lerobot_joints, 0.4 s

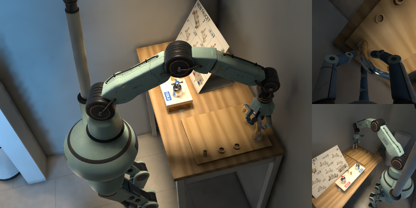R joints 18 45 65 3 64 -121, 593 -192 118, 0 1 -100, -21 98 1, 39, tips 0 -28 147, 24 14 147, -24 14 146. Torso joints 292. Base. Camera 18 -987 1323, 12 65 -75, 96 -28 -9
{"j1.pos": 17.9, "j2.pos": 45.4, "j3.pos": 64.7, "j4.pos": 2.6, "j5.pos": 63.7, "j6.pos": -120.9, "grip.pos": 28, "thumb_x.pos": 0.0, "thumb_y.pos": -27.9, "thumb_z.pos": 146.6, "index_x.pos": 23.7, "index_y.pos": 13.5, "index_z.pos": 146.8, "middle_x.pos": -24.2, "middle_y.pos": 13.9, "middle_z.pos": 146.4, "t1.pos": 291.9, "forward.pos": 0.0, "left.pos": 0.0, "turn_left.pos": 0.0}

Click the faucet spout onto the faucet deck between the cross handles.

{"j1.pos": 17.9, "j2.pos": 45.4, "j3.pos": 65.2, "j4.pos": 2.6, "j5.pos": 63.2, "j6.pos": -120.9, "grip.pos": 28, "thumb_x.pos": 0.0, "thumb_y.pos": -28.2, "thumb_z.pos": 146.2, "index_x.pos": 24.7, "index_y.pos": 14.1, "index_z.pos": 146.6, "middle_x.pos": -23.8, "middle_y.pos": 14.3, "middle_z.pos": 146.5, "t1.pos": 291.9, "forward.pos": 0.0, "left.pos": 0.0, "turn_left.pos": 0.0}
